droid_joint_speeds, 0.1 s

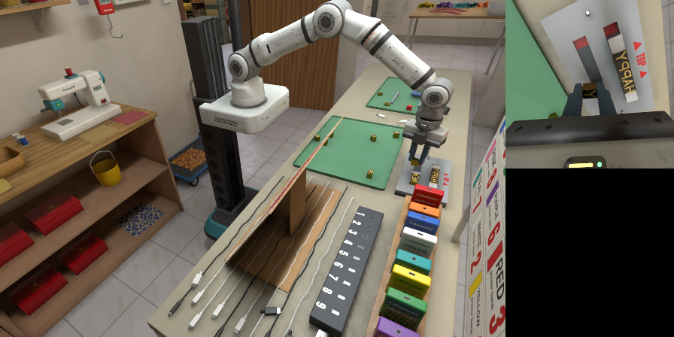R joints 5 59 66 0 55 -78, 747 -58 73, 0 0 -100, 96 -29 0, 21. Torso joints 573. Base. Camera 737 -964 642, -47 65 -59, 84 53 -9

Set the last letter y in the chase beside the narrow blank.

[-0.03, 0.11, -0.15, -0.05, 0.05, -0.70, 0.86, 0.001, 0.000, 0.000, 0.00]
